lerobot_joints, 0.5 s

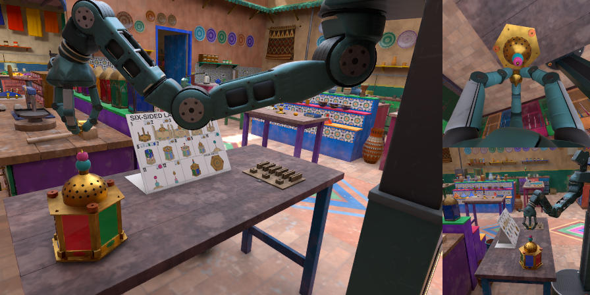R joints -50 64 73 -12 -99 -168, 475 439 318, 1 0 -100, -85 -53 0, 18, tips 0 -17 152, 14 8 152, -17 10 152. Torso joints 641. Base. Camera -196 603 466, 70 -66 -29, -67 -74 6
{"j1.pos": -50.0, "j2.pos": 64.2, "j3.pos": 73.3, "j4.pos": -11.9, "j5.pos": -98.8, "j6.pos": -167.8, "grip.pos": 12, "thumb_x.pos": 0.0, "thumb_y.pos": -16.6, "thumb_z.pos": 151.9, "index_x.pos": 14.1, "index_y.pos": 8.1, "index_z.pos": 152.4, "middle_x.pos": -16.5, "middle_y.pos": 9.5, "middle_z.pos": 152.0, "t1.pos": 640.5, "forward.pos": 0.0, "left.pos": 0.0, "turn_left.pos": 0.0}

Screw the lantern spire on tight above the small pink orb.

{"j1.pos": -50.2, "j2.pos": 64.1, "j3.pos": 73.9, "j4.pos": -12.1, "j5.pos": -99.2, "j6.pos": -167.8, "grip.pos": 2, "thumb_x.pos": 0.0, "thumb_y.pos": -9.2, "thumb_z.pos": 148.4, "index_x.pos": 3.2, "index_y.pos": 1.5, "index_z.pos": 146.5, "middle_x.pos": -6.3, "middle_y.pos": 4.0, "middle_z.pos": 146.9, "t1.pos": 640.5, "forward.pos": -11.5, "left.pos": 0.0, "turn_left.pos": 0.0}
